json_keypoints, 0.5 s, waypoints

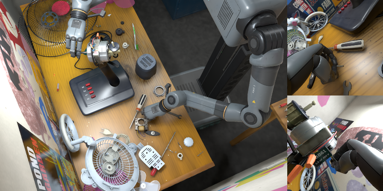R 703 -38 385, 35 49 -80, 30 75 59, 0, tips 16 41 122, 24 50 123, 6 51 123, -14 43 56. L 446 182 -1, 1 0 -100, -100 4 -1, 0, tips 17 -38 107, 24 -51 108, 6 -44 69, -13 -40 61. Base. Camera 675 587 1384, -16 -35 -93, -94 33 4
{"right": {"points": [661.2, -96.6, 481.3, 699.8, -45.2, 379.5, 705.9, -30.2, 391.3], "thumb": [16.1, 40.8, 122.1], "index": [23.7, 49.5, 123.4], "middle": [5.6, 51.3, 123.3], "ring": [-13.5, 42.6, 56.1]}, "left": {"points": [445.6, 181.8, 118.7, 436.4, 182.0, -1.3, 456.3, 181.2, -1.2], "thumb": [17.1, -38.3, 107.0], "index": [24.3, -50.8, 108.3], "middle": [5.6, -44.0, 68.7], "ring": [-13.2, -40.2, 60.7]}, "base": [0.0, 0.0, 0.000]}

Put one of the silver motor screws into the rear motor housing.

{"right": {"points": [660.3, -95.6, 487.5, 700.2, -44.9, 385.8, 706.3, -30.0, 397.6], "thumb": [22.1, 69.4, 108.1], "index": [22.7, 37.3, 117.5], "middle": [5.6, 42.7, 118.0], "ring": [-13.4, 42.4, 56.2]}, "left": {"points": [444.2, 182.5, 131.7, 434.9, 182.7, 11.6, 454.9, 181.8, 11.8], "thumb": [17.8, -40.3, 106.3], "index": [24.3, -47.2, 106.6], "middle": [5.6, -44.5, 65.5], "ring": [-13.3, -42.0, 57.5]}, "base": [-0.2, 0.0, 0.001]}
